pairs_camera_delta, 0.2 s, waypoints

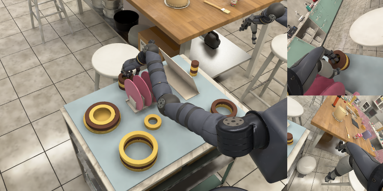R 530 -308 1456, 0 68 74, -31 -70 64, 96, tips 15 -12 123, 21 106 124, 4 106 125, -13 107 122, -28 104 102. L -63 -105 1502, 0 67 74, 97 17 -16, 23, tips 15 -28 124, 24 -66 125, 6 -66 125, -10 -40 66, -22 -39 59. Base. Camera 1128, 0 -67 -74

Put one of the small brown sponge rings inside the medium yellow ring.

R: position x=+0 y=+0 z=+0 thumb thumb_x=+0 thumb_y=+0 thumb_z=+0 | L: position x=+0 y=+7 z=+8 grip=-7 thumb thumb_x=+0 thumb_y=-4 thumb_z=+0 index index_x=+0 index_y=+5 index_z=+0 middle middle_x=+0 middle_y=+5 middle_z=+0 ring ring_x=+0 ring_y=+0 ring_z=+0 little little_x=+0 little_y=+0 little_z=+0 | base forward=+0 left=+0 turn_left=+0.0
